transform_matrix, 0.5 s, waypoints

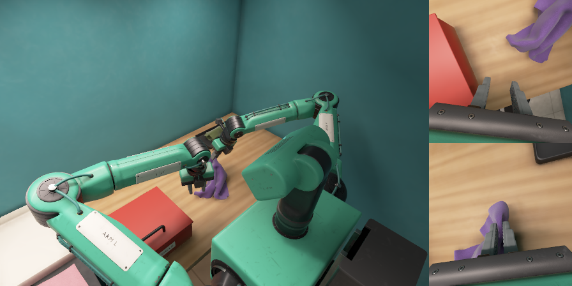R 554 -253 91, 39 15 -91, -1 -99 -17, 10. L 415 -28 151, 13 -12 -98, -48 -88 4, 36. Base. Camera -63 374 841, 56 -56 -61, -69 -72 3
right matrix: 0.923 -0.006 0.385 0.554 -0.069 -0.986 0.150 -0.253 0.379 -0.165 -0.910 0.091; gripper: 0.010
left matrix: 0.869 -0.477 0.131 0.415 -0.464 -0.878 -0.118 -0.028 0.172 0.042 -0.984 0.151; gripper: 0.036
base: 0.000 0.000 0.000

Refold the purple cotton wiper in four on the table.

right matrix: 0.923 -0.007 0.385 0.582 -0.070 -0.986 0.151 -0.278 0.379 -0.166 -0.910 0.054; gripper: 0.007
left matrix: 0.770 -0.628 0.111 0.430 -0.618 -0.778 -0.118 -0.045 0.161 0.023 -0.987 0.141
